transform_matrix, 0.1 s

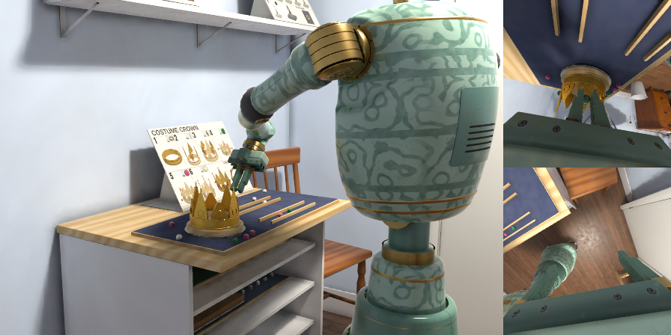R 351 -448 370, 0 0 -100, 0 -100 0, 110. L 495 133 115, -19 62 -76, -96 -29 0, 14. Base. Camera -686 1143 438, 73 -66 -17, -67 -74 0
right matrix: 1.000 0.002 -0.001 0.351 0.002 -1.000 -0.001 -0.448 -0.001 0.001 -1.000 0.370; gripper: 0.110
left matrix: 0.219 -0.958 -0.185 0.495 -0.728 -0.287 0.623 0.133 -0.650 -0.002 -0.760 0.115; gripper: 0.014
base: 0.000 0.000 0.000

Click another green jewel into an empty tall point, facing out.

right matrix: 1.000 0.001 0.000 0.351 0.001 -1.000 -0.001 -0.448 0.000 0.001 -1.000 0.370
left matrix: 0.219 -0.958 -0.185 0.494 -0.728 -0.286 0.623 0.134 -0.650 -0.002 -0.760 0.111; gripper: 0.000
base: 0.000 0.000 0.001
